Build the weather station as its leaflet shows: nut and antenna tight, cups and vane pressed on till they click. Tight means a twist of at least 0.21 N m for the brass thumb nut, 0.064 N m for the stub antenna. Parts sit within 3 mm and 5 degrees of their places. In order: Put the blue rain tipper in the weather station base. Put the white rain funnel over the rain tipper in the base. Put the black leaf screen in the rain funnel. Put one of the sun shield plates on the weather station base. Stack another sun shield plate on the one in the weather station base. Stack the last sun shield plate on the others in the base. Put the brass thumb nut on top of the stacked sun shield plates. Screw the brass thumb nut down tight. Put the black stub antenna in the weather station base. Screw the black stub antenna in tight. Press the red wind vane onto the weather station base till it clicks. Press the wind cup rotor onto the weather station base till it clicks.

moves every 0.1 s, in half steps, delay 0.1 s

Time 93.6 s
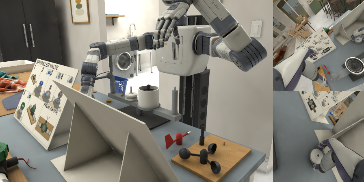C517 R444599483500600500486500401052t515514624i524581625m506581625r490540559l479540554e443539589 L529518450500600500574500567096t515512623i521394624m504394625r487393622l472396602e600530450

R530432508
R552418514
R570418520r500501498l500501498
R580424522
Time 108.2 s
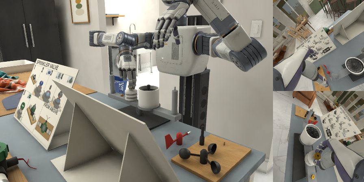C517 R493569497499600499505499400022t514528624i524565625m507566625r490543555l478542551e442521589 L529518450500600500574500567096t515512623i521394624m504394625r487393622l472396602e600530450

R500500498500542498500
R498500500500544498500
R498500500500562500500
R500500500502582500500
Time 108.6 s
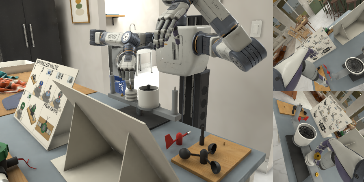C517 R493569497500600499473500404022t514528624i524565625m507566625r490543555l478542551e444519584 L529518450500600500574500567096t515512623i521394624m504394625r487393622l472396602e600530450

R500500500502594500500
R500500500500596500500
R500500500500596502500t502509498i499496500m499494498
R502500500502598502500t502511497m499493498e560464426
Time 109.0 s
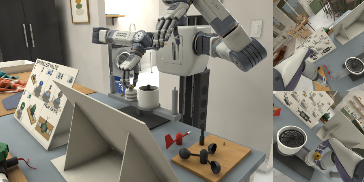C517 R493569497500600499422500438022t515528624i524565625m507566625r490543555l478542551e452516571 L529518450500600500574500567096t515512623i521394624m504394625r487393622l472396602e600530450

R502502500502596500500i499496499e570434434
R500500502500592500500t501508498m500495498e576414446
R500500502500566500500t500502500i500499500m500498500
R500500502500528500500t500498500i500501500m500501500
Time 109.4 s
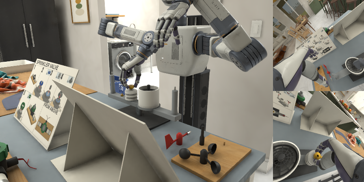C517 R493569497500600499400500491023t516528624i524566625m507567625r490543555l478542551e465504560 L529518450500600500574500567096t515512623i521394624m504394625r487393622l472396602e600530450

R500502502502466500500t499496500i500503500m500503500
R500502502500414500500t500495500i500505500m500505500
R500500500500384500500t500496500m500504500
R500498500500376500500i500503500m500502500r500499502l500499501e428502592
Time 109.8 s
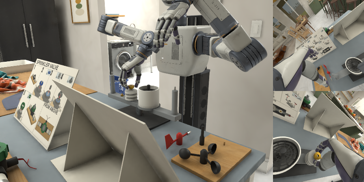C517 R493569497500600500413500451032t515523624i524571626m507571625r490543555l478542551e459503568 L529518450500600500574500567096t515512623i521394624m504394625r487393622l472396602e600530450

R500498500500376500500r500498506l501498505
R500498500498376498500t500499500r500499504l500499504
R500498500498384498500r500499507l501498504e450520584
R498498500498394498500l501498503e466512566
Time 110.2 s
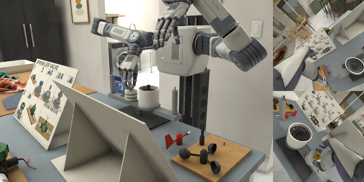C517 R494569497500600501474501403034t515522624i524572625m507572625r490541561l478540555e447506584 L529518450500600500574500567096t515512623i521394624m504394625r487393622l472396602e600530450

R498498498496414498500t500504500i500495500m500495500r500499505l501499504
R498496496496442498500
R498498498t500504500i500495500m500495500
R500500500500500500500t500503500i500495500m500495500
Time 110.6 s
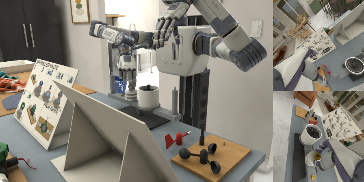C517 R493569497500600500516500401026t515525624i524567625m507567625r490540566l479539559e444508590 L529518450500600500574500567096t515512623i521394624m504394625r487393622l472396602e600530450

R500500500500530500500t500502500i500499500m500499500
R500500500500564500500t500506499i499498499m499498499r500500498l500501499e514488474
R500500500500592500500t501510497i499496498m499495497r500500497l500500497
R500500500500608500500
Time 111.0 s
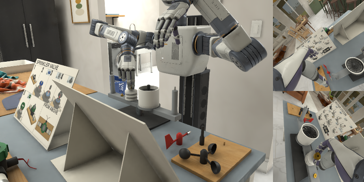C517 R493569497500600500481500402022t515528624i523565625m506566625r490540565l479539558e446506586 L529518450500600500574500567096t515512623i521394624m504394625r487393622l472396602e600530450

R500500498500614500500t502510498i499494499m500492498r500500497l501500497
R500500498500618502500m500493498r500500497
R500498500500618502500r500500497l501501498
R502500500502620502500r500500497l500500498
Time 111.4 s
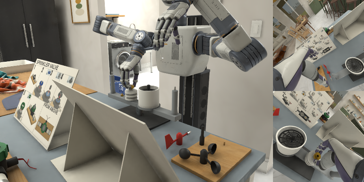C517 R493569497501600499418500442022t515528624i523564625m506565625r491540561l479540555e457502571 L529518450500600500574500567096t515512623i521394624m504394625r487393622l472396602e600530450

R502500500502610502500t501507498i500496499m500496499r500500498
R502500502502576502500t500502500i500499500m500499500r500500501l500500501
R502500502502528500500t500499500i500501500m500501500
R500500502502462500500t500496500i499503500m500503500
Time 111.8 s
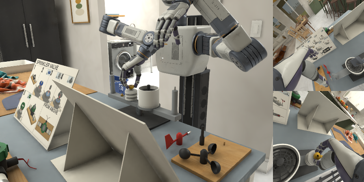C517 R493569497499600500400499490024t514527624i524565626m506567626r491540561l479540555e465503560 L529518450500600500574500567096t515512623i521394624m504394625r487393622l472396602e600530450

R500500502500412500500t500494500i499506500m500505500r500500501
R500500502500384500500t500495500i500506500m500505500r500500502l500500502e436490580
R500500502500380498500r499500503
R500500500500378498500m500501500r499501503
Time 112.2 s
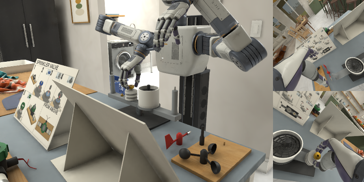C517 R493569497500600500427500432035t514522624i523572626m506572626r490540563l479540556e455502573 L529518451500600500574500567096t515512623i521394624m504394625r487393622l472396602e600530450

R500500500498380498500r500500502l500500502
R500498500498386500500r500500502e454516580
R498498500498398500500l500500502
R498496498498420500500t501505500i500494500m500494500
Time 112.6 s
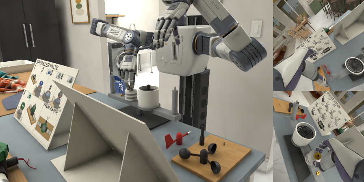C517 R493569497499600501493500400036t514521624i524572626m506572626r490540566l478540558e446505587 L528518451500600500574500567096t515512623i521394624m504394625r487393622l472396602e600530450

R498498498498446498500
R500500498498476498500i500494500m500494500
R500500500500504498500t500504501i500495500m500496500e502494500
R500500500500534500500t500499500i500499500m500499499e506490490
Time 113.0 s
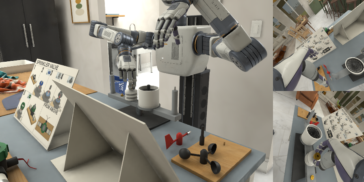C517 R493569497500600500515500401024t515526625i524565626m506566626r490540566l478540559e444508590 L528518450500600500574500567096t515512623i521394624m504394625r487393622l472396602e600530450

R500500500500568500500t500503499i500498499m500497498
R502502500500592500500t501508498i499496499m500495498r500500497l501500498
R500500500500608500500t501510497i499495498m500494498
R500500500500616500500t501510498m500493498r500500497l501500497
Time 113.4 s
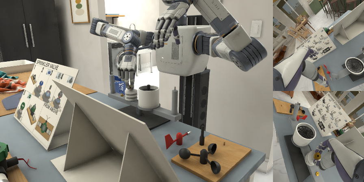C517 R493569497501600500463500407022t515528624i524564625m506566625r490540564l479540558e449504582 L529518450500600500574500567096t515512623i521394624m504394625r487393622l472396602e600530450

R500500500500620500500r500500497
R500500500502618502500i499495499r500500497l500500498
R500500500502618502500r500500497l500500498
R502500500502608502500t501506498i500497499m500496498r500500499
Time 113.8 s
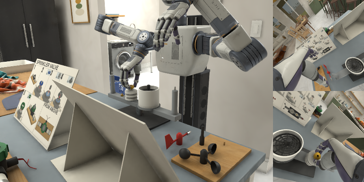C517 R493569497501600499408500461022t515528624i524564625m506565625r490540560l479540555e460501566 L529518450500600500574500567096t515512623i521394624m504394625r487393622l472396602e600530450

R502500502502572502500t500502500i500499500m500499500r500500501l500500501
R502500502502522500500t500499500i500502500m500502500
R500500502500456500500t500496500i500504500m500503500
R500500502500408500500t500495500i500505500m500504500
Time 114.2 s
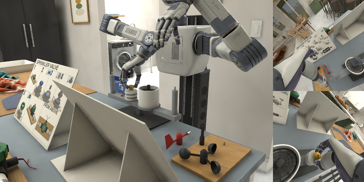C517 R493569497500600500402500481026t515526624i524567625m506568625r490540561l478540556e464502562 L529518450500600500574500567096t515512623i521394624m504394625r487393622l472396602e600530450

R500500502500382500500i500503500
R500498500500378500500m500503500r500500501l501500501
R500500500500378498500i500501500r500500502l500500502
R500500500498380498500r500501503l500499502e440524592
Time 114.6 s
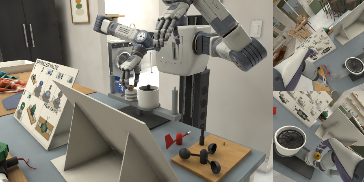C517 R493569497500600501444501417033t515522624i524570625m506572625r490540563l479540557e452503577 L529518450500600500574500567096t515512623i521394624m504394625r487393622l472396602e600530450

R498500500498390498500i500501500r500500502l500500502e456516578
R498498500498398498500i500501500r500500502
R498498498498424500500l501500502
R500498498e490508518
